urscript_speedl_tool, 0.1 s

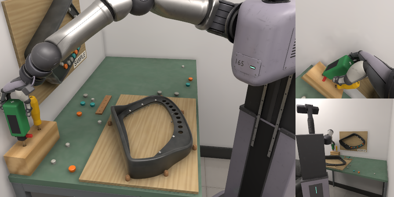R -374 383 621, -12 99 1, -97 -12 19, 55, tips 13 7 105, 18 74 106, 3 76 106, -10 73 102. Base. Camera 583, -1 49 87, 100 1 0

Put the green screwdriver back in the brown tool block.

speedl(in_tool([0.000, -0.016, -0.147, 0.00, 0.00, 0.00]), a=5)
rq_move(84)
set_thumb([0.000, 0.000, 0.000])
set_index([0.000, 0.000, 0.000])
set_middle([0.000, -0.009, -0.005])
set_ring([0.000, 0.000, 0.000])
set_base([0.000, 0.000, 0.00])
